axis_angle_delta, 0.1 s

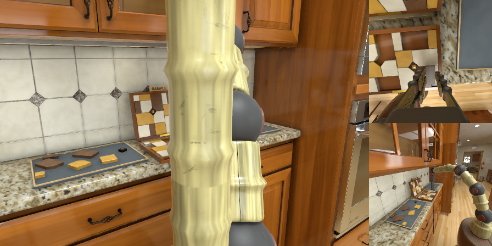R 450 -539 80, 1 -1 -100, -38 -93 1, 26. Base. Camera -121 322 351, 61 -76 -23, -78 -63 -2

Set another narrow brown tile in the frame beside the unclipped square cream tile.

position: 0.8 5.4 0.1; rotation: 0.62 0.32 0.72 0.7; gripper: 2.1
base: 0.0 0.0 0.0
